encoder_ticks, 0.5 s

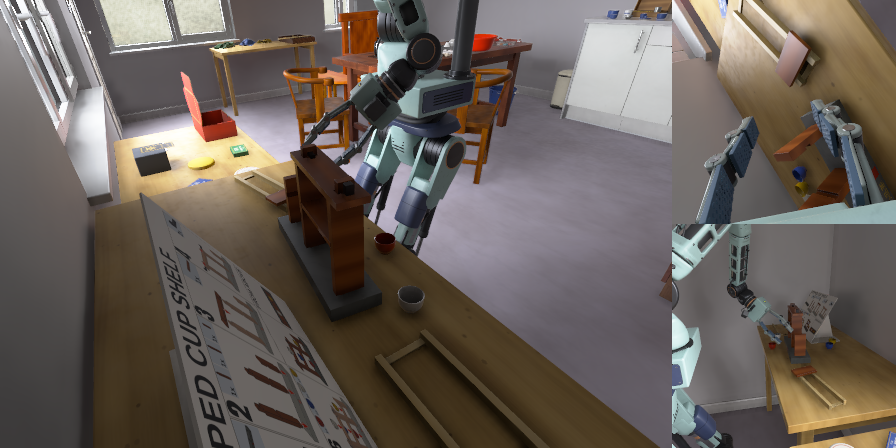R joints -23 41 38 124 95 -72 -115, 427 212 158, 62 -41 -67, -57 35 -74, 68. Torso joints 382. Base. Camera 812 893 459, -43 -73 -54, -84 54 -5
1783,2514,2478,3454,3128,1228,735,68,382,0,0,2048

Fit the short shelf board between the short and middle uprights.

2147,2380,2550,3498,3366,1563,636,68,381,0,0,2048
